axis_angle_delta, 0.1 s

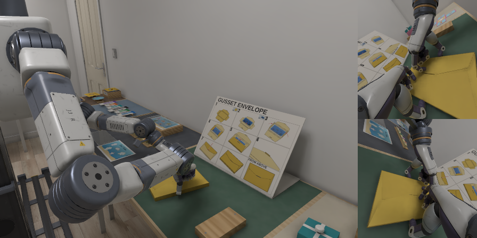R 429 -273 17, 6 7 -100, 69 72 9, 37, tips 16 11 114, 15 83 115, 6 43 74, -10 40 66, -21 39 60. L 467 -185 14, 9 -16 -98, -52 84 -18, 37, tips 15 -11 113, 15 -83 114, 6 -44 74, -10 -40 66, -21 -39 60. Base. Camera -2 -882 547, 54 77 -34, 81 -58 -2

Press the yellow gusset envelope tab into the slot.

right position: 0.0 0.0 0.2; rotation: 0.73 -0.69 0.00 3.9; gripper: 3.7; thumb: 0.0 0.0 -0.1; index: 0.0 0.0 -0.1; middle: 0.0 0.0 0.1; ring: 0.0 0.0 0.0; little: 0.0 0.0 0.0
left position: 0.0 0.0 0.0; gripper: 3.7; thumb: 0.1 0.0 0.0; index: 0.0 0.0 0.0; middle: 0.0 0.0 0.0; ring: 0.0 0.0 0.0; little: 0.0 0.0 0.1
